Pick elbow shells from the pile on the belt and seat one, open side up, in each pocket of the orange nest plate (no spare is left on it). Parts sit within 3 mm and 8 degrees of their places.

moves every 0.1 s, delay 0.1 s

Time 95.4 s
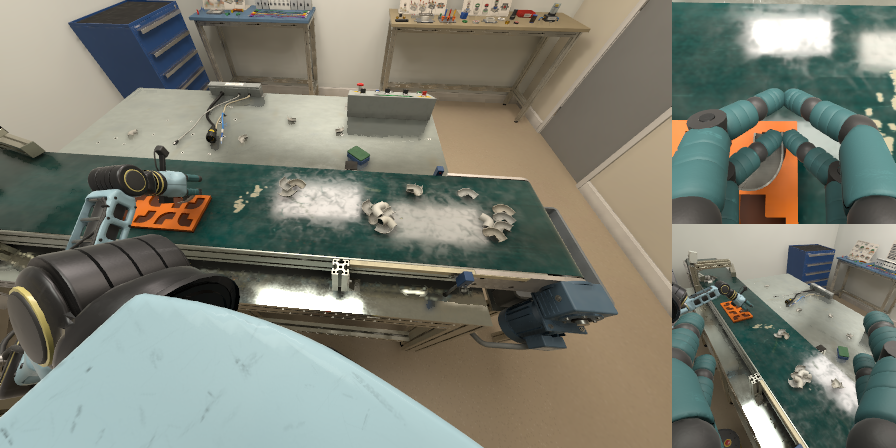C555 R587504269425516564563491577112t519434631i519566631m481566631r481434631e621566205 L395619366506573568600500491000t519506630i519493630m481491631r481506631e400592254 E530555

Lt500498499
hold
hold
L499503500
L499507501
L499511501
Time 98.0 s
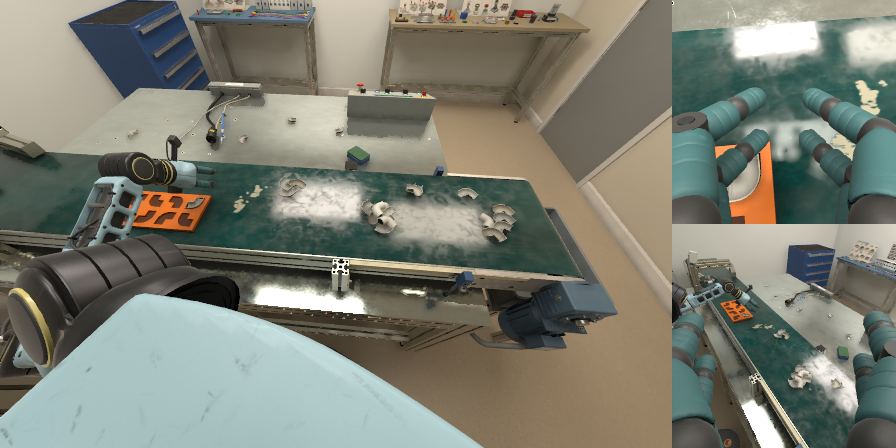C555 R587504269425516564563491577112t519434631i519566631m481566631r481434631e621566205 L406614372515573567598500479026t519521631i519479631m481479631r481521631e398590259 E530555

L576498531500518500500e497489545
L576504531500519500500
L575509529500518500500
L569514527500517500500
L561517524500516500500
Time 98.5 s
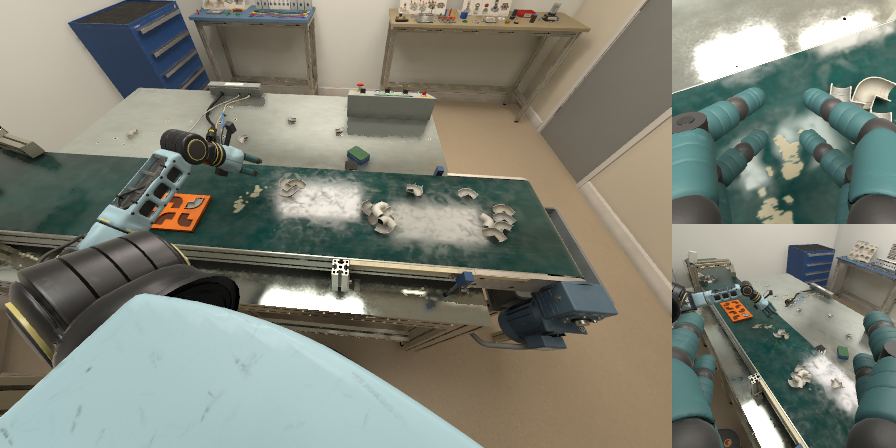C555 R587504269425516564563491577112t519434631i519566631m481566631r481434631e621566205 L438615385531574560589500454026t519521631i519479631m481479631r481521631e397586278 E530555

L548517519500513500500
L535514514501510499500
L520509507
hold
hold
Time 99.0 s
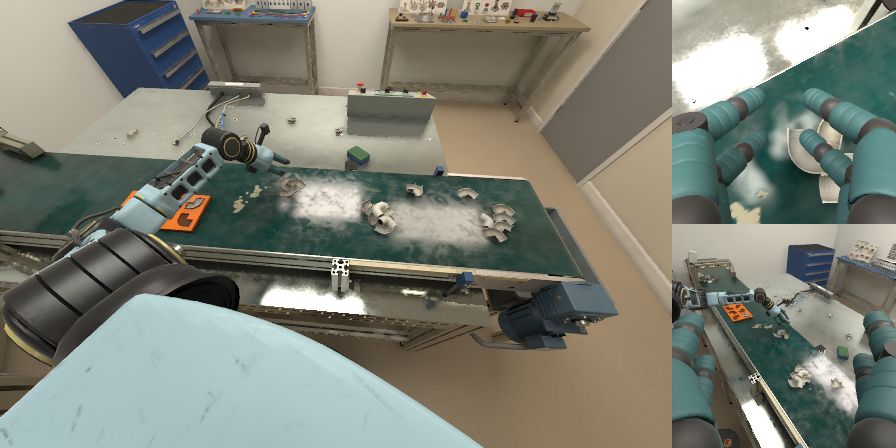C555 R586504269425516564563491577112t519434631i519566631m481566631r481434631e620566205 L455621392540574555581500441026t519521631i519479631m481479631r481521631e402584291 E530555

L501500499500500500500
hold
hold
hold
L500504498t500495500i500505500m500505500r500494500
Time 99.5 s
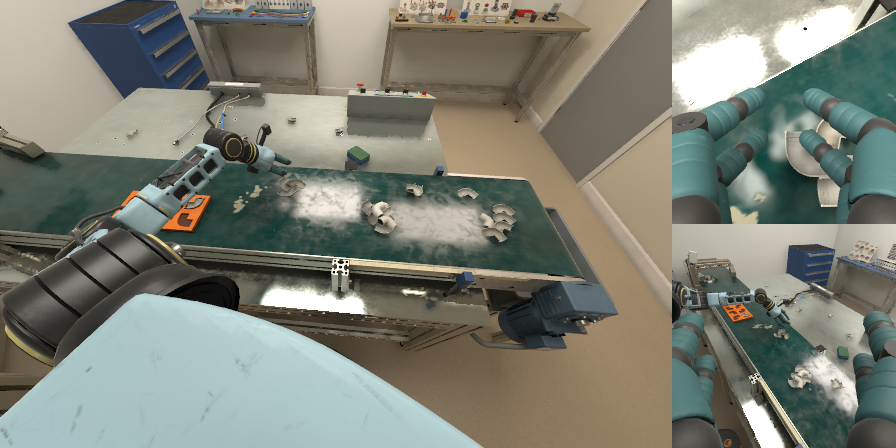C555 R587504269425516564563491577112t519434631i519566631m481566631r481434631e621566205 L456621392540574555581500441026t519521631i519479631m481479631r481521631e402584292 E530555

L500510498
L500516498t500495500i500505500m500505500
L500517498t500495500i500505500m500505500r500495500
L500516498t500498500i500503499m500503499r500496499
L500514498t500495498i500509497m500508497r500491497
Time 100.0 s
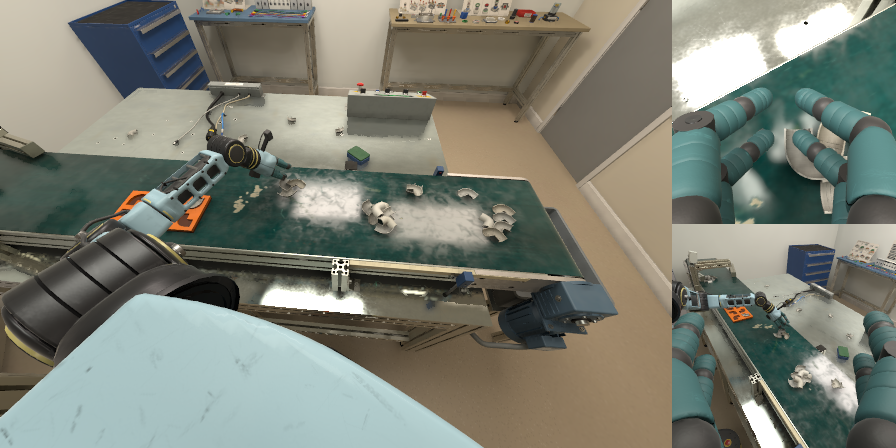C555 R587504269425516564563491577112t519434631i519566631m481566631r481434631e621566205 L456626392540574555581500441014t519515631i519485631m481485631r481514631e403586291 E530555

L500511499t500498499i500503499m500503499r500497499
L500508499t500496499i500506498m500506498r500494498
Lt500501501i500499501m500499501r500500501
Lt500497500i500504499m500504499r500495499
Lt500501501i500499501m500499501r500501501
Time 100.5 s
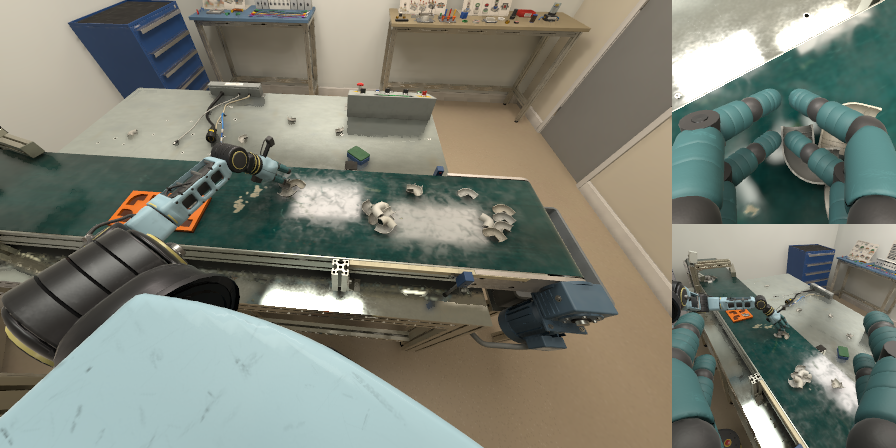C555 R587504269425516564563491577112t519434631i519566631m481566631r481434631e621566205 L456631391540574555581500441006t519511630i519490630m481490630r481508630e404587291 E530555

Li500498501m500498501r500505501
Lt500502501m500497502r500506502
Lr500506501
Lt500496500i500503501m500503501r500498501
Lt500495500m500505500r500497501
